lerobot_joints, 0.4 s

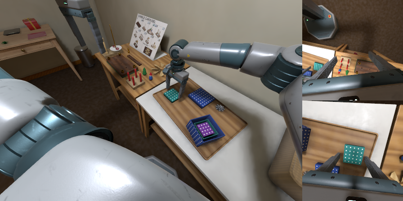R joints 98 -5 -102 80 -82 83 -72, 570 141 55, 2 -8 -100, 42 91 -6, 100. L joints 7 115 10 109 119 -97 22, 401 533 306, 0 0 -100, 0 100 0, 128. Torso joints 568. Base. Camera 119 42 526, 53 31 -79, 51 -86 0
{"right_j1.pos": 97.7, "right_j2.pos": -5.5, "right_j3.pos": -101.9, "right_j4.pos": 79.7, "right_j5.pos": -82.1, "right_j6.pos": 83.3, "right_j7.pos": -71.6, "right_grip.pos": 78, "left_j1.pos": 7.3, "left_j2.pos": 114.6, "left_j3.pos": 10.0, "left_j4.pos": 109.4, "left_j5.pos": 119.0, "left_j6.pos": -97.3, "left_j7.pos": 21.9, "left_grip.pos": 100, "t1.pos": 567.8, "forward.pos": 0.0, "left.pos": 0.0, "turn_left.pos": 0.0}

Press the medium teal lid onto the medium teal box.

{"right_j1.pos": 97.3, "right_j2.pos": -5.5, "right_j3.pos": -102.1, "right_j4.pos": 79.7, "right_j5.pos": -82.7, "right_j6.pos": 82.7, "right_j7.pos": -71.5, "right_grip.pos": 78, "left_j1.pos": 7.3, "left_j2.pos": 114.5, "left_j3.pos": 10.0, "left_j4.pos": 109.3, "left_j5.pos": 119.0, "left_j6.pos": -97.4, "left_j7.pos": 21.9, "left_grip.pos": 100, "t1.pos": 567.8, "forward.pos": 0.0, "left.pos": 0.0, "turn_left.pos": 0.0}
